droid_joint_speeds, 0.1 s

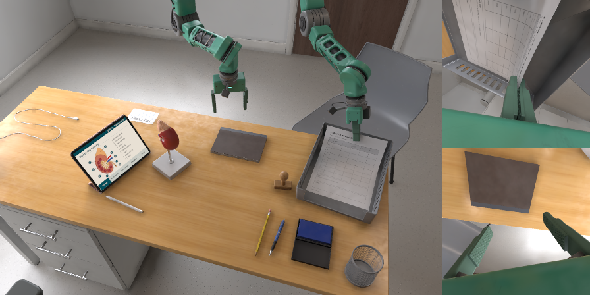R joints -8 -58 38 125 131 132 154, 215 -205 137, 0 0 -100, -24 -97 0, 104. L joints -9 -27 54 70 152 86 31, 505 170 83, 42 -1 -91, -66 69 -31, 1. Torso joints 328. Base. Camera 1191 -540 1013, -66 20 -73, 33 94 -5

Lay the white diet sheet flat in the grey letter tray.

[0.00, 0.00, 0.00, 0.00, 0.00, 0.00, 0.00, 0.00, 0.04, 0.06, -0.21, -0.13, 0.14, -0.36, 0.11, 1.00, 0.000, 0.000, 0.000, 0.00]
